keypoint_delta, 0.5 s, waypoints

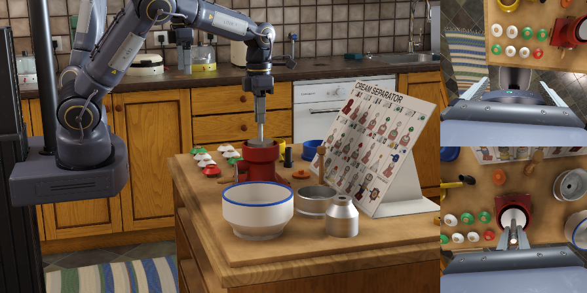R 96 336 1547, 0 100 0, 21 0 -98, 15. L -116 221 1772, 0 100 0, 22 0 -98, 110. Base. Camera 1328, -1 26 97, 100 4 0

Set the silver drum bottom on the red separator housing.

R500510500503500494497500506 L500500500
